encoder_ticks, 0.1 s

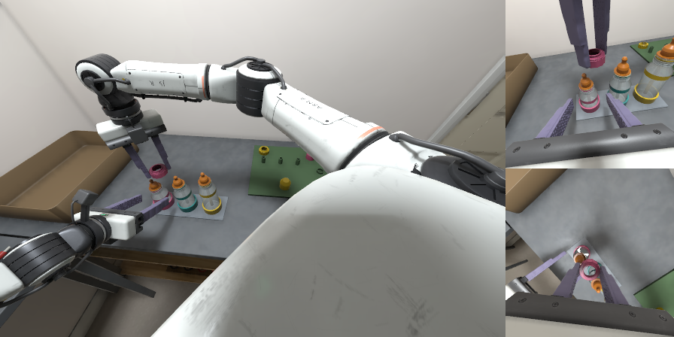R joints 93 18 -88 61 -88 94 -128, 579 -124 163, -1 1 -100, -15 -99 0, 48. L joints 80 28 -105 96 -140 22 -133, 561 -62 80, 48 -66 -58, -81 -59 0, 80. Torso joints 377. Base. Head -47 45. Camera 125 -59 528, 48 -51 -71, -73 -68 0
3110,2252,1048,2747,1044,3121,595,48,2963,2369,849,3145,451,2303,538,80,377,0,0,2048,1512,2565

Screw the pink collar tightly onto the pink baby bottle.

3104,2197,1047,2689,1038,3108,574,43,2959,2357,846,3125,455,2295,534,76,377,0,0,2048,1513,2565
